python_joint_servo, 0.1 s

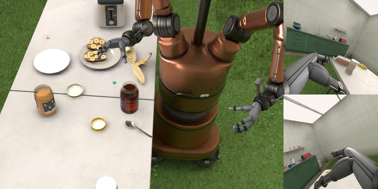R joints 16 -13 1 144 24 -56 36, 423 -383 470, 98 -3 -21, 3 -97 25, 81, tips 13 -10 103, 18 89 104, 3 90 105, -11 90 102. L joints -2 32 -18 111 -77 -54 106, 548 102 309, 8 -93 -35, -100 -6 -5, 81, tips 13 10 103, 18 -89 104, 3 -89 105, -11 -90 102. Torso joints 97. Camera 1420 -239 1399, -66 -2 -75, -6 100 3
right.servo_j([0.285, -0.221, 0.017, 2.510, 0.427, -0.970, 0.633])
right.gripper.move(0.081)
right.move_thumb(0.013, -0.010, 0.103)
right.move_index(0.018, 0.089, 0.104)
right.move_middle(0.003, 0.090, 0.105)
right.move_ring(-0.011, 0.090, 0.102)
left.servo_j([-0.028, 0.563, -0.319, 1.933, -1.351, -0.948, 1.847])
left.gripper.move(0.081)
left.move_thumb(0.013, 0.010, 0.103)
left.move_index(0.018, -0.089, 0.104)
left.move_middle(0.003, -0.089, 0.105)
left.move_ring(-0.011, -0.090, 0.102)
torso.move(0.097)

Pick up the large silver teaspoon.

right.servo_j([0.277, -0.235, 0.014, 2.506, 0.438, -0.956, 0.618])
left.servo_j([-0.028, 0.552, -0.317, 1.933, -1.359, -0.942, 1.858])
torso.move(0.074)
